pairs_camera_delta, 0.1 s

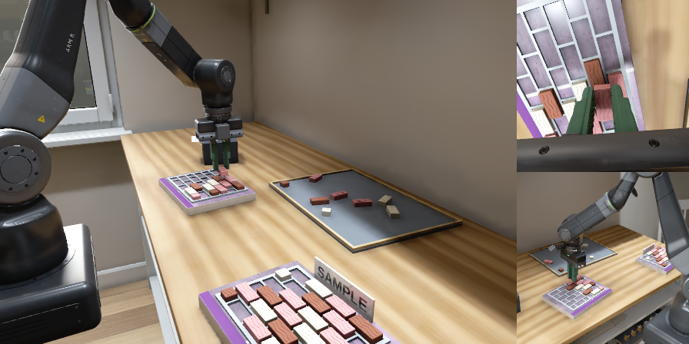R -96 -18 978, 2 94 34, 94 -13 31, 17. Base. Camera 370, -2 -95 -32

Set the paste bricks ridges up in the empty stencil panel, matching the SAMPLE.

position x=-41 y=+9 z=-1 rotation rx=-0.1 ry=-6.6 rz=-2.1 grip=-17 | base forward=+0 left=+0 turn_left=+0.0
